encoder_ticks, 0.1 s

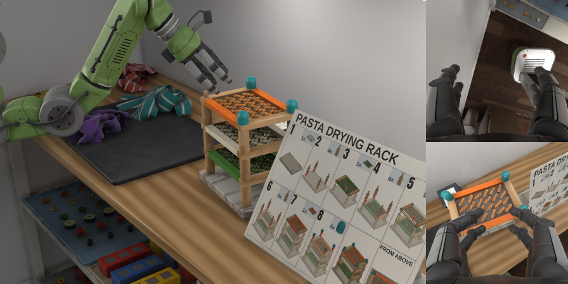R joints 48 -3 87 64 127 138 -142, 426 -584 311, 42 -48 -77, -76 -66 0, 45, tips 18 -30 147, 18 30 147, -18 30 147, -18 -30 147. L joints 55 -52 93 77 107 162 142, 246 436 68, 0 0 -100, 0 -100 0, 126, tips 18 74 147, 18 -74 147, -18 -74 147, -18 74 147. Torso joints 691. Base. Camera -744 -1438 803, 73 55 -41, 58 -81 -5
2592,2018,3033,2772,3488,3620,433,45,18,-30,147,18,30,147,-18,30,147,-18,-30,147,2677,1453,3104,2925,3268,3894,3664,126,18,74,147,18,-74,147,-18,-74,147,-18,74,147,691,0,0,2048

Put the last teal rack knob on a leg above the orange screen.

2504,1916,3079,2836,3411,3643,464,45,18,-30,147,18,30,147,-18,30,146,-18,-30,147,2678,1453,3105,2924,3269,3894,3663,126,18,74,147,18,-74,147,-18,-74,147,-18,74,147,691,0,0,2048
